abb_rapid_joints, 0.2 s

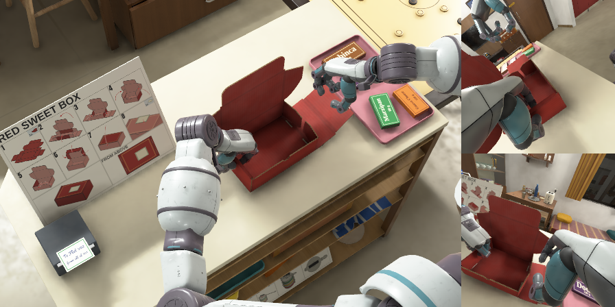R joints 82 54 -64 123 51 -70 69, 666 -115 193, -3 29 -96, 100 5 -2, 15, tips 24 33 133, 26 83 135, 9 54 92. L joints 70 40 -51 91 85 -77 -55, 703 145 45, 2 6 -100, 2 100 6, 0, tips 24 -46 132, 27 -71 134, 9 -57 77. Torso joints 485. Base. Camera -32 662 1627, 42 -29 -86, -55 -84 1
T_ROB_R: MoveAbsJ [82.2,54.0,-63.6,122.7,50.8,-69.6,69.0], vmax, fine, tool0;
T_ROB_R: g_MoveTo 15.4;
T_ROB_R: Set_thumb [24.2,32.9,133.1];
T_ROB_R: Set_index [25.5,83.4,135.0];
T_ROB_R: Set_middle [8.8,53.9,92.5];
T_ROB_L: MoveAbsJ [70.1,39.7,-51.1,91.1,85.4,-77.3,-54.6], vmax, fine, tool0;
T_ROB_L: g_MoveTo 0.0;
T_ROB_L: Set_thumb [24.5,-45.8,131.8];
T_ROB_L: Set_index [27.2,-70.8,134.2];
T_ROB_L: Set_middle [8.8,-56.8,77.5];
Set_torso [485.2];
Set_base [0.0,0.0,0.0];

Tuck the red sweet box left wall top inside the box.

T_ROB_R: MoveAbsJ [82.1,53.2,-63.7,123.5,49.2,-71.1,71.4], vmax, fine, tool0;
T_ROB_R: g_MoveTo 15.5;
T_ROB_R: Set_thumb [24.1,33.3,133.1];
T_ROB_R: Set_index [25.2,82.6,134.9];
T_ROB_R: Set_middle [8.8,54.0,92.6];
T_ROB_L: MoveAbsJ [69.9,39.8,-51.0,90.9,85.6,-77.3,-54.7], vmax, fine, tool0;
T_ROB_L: Set_thumb [27.5,-62.8,122.8];
T_ROB_L: Set_index [30.2,-56.9,127.2];
T_ROB_L: Set_middle [8.8,-56.1,78.6];
Set_base [-0.1,0.1,0.0];
